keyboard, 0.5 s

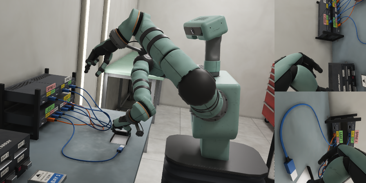R -12 474 1202, 12 80 59, -98 0 20, 26, tips 13 12 104, 13 66 105, 6 36 62. L -120 177 935, -33 87 -37, 74 0 -68, 26, tips 13 -13 104, 13 -66 106, 5 -37 63. Base. Camera 561, 3 23 97, 99 -11 0

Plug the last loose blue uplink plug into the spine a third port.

R> d1 f26 e3 L> d1 x1
